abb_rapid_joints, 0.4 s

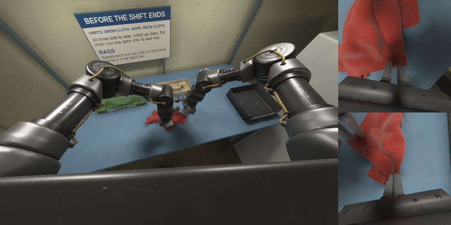R joints 88 20 -124 94 -42 -4 61, 521 -119 33, 6 23 -97, 98 19 11, 2. L joints 81 -4 -116 90 -65 -9 116, 426 -2 14, -1 0 -100, -92 -39 1, 14. Torso joints 839. Base. Head -3 57. Camera 118 -4 671, 54 -3 -84, -5 -100 0
T_ROB_R: MoveAbsJ [87.8,19.5,-123.6,93.7,-42.3,-3.7,60.8], vmax, fine, tool0;
T_ROB_R: g_MoveTo 2.1;
T_ROB_L: MoveAbsJ [80.8,-3.5,-115.7,89.8,-64.7,-8.5,116.2], vmax, fine, tool0;
T_ROB_L: g_MoveTo 14.1;
Set_torso [838.8];
Set_base [0.0,0.0,0.0];
Set_head [-2.9,57.4];

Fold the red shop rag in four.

T_ROB_R: MoveAbsJ [87.8,19.5,-123.6,93.4,-42.3,-3.6,60.7], vmax, fine, tool0;
T_ROB_R: g_MoveTo 0.0;
T_ROB_L: MoveAbsJ [80.4,-3.4,-116.1,89.6,-64.2,-9.3,116.0], vmax, fine, tool0;
T_ROB_L: g_MoveTo 6.6;
Set_base [0.1,0.0,0.0];
